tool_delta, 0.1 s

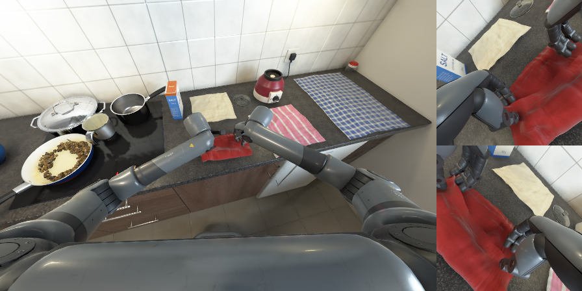R 112 595 441, 8 98 -18, -40 19 90, 22, tips 17 28 123, 25 66 124, 6 66 124, -14 66 121. L -60 584 414, 2 98 -19, 6 -19 -98, 18, tips 17 -29 124, 25 -64 125, 6 -64 125, -14 -65 121. Base. Head -2 55. Camera 1520, 0 82 57, 100 0 0

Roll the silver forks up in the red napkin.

R500502497495500500506t500497500i500503500m500502500r500503500 L500500496506500500505t500501500i500499500m500499500r500499500 B500500500
